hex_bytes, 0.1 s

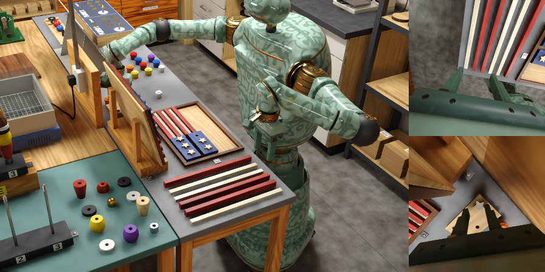R -302 1049 1706, 0 100 -9, -100 0 7, 35. L 213 939 1276, 1 100 0, -47 0 88, 60. Base. Camera 1101, 2 57 82, 100 -3 0

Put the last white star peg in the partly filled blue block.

81680E7FD800800800AE8800800800800800800750800800800
